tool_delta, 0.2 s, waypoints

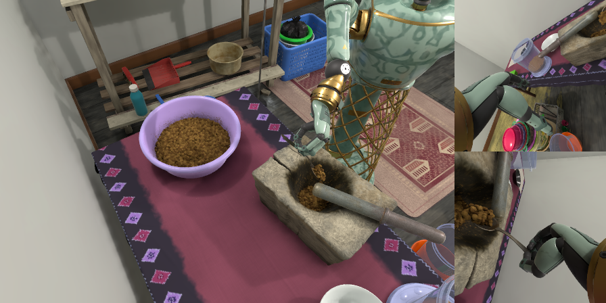R 145 537 420, -67 71 -24, 13 -21 -97, 0, tips 15 28 90, 16 46 92, 4 30 87. L 574 491 467, 0 100 0, 23 0 97, 81, tips 13 10 103, 18 -89 104, 3 -89 105. Camera 770, -2 79 62, 100 3 0

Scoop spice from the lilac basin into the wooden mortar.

R509507485498484493500t500502499i500498498m500500500 L500500500500500500500
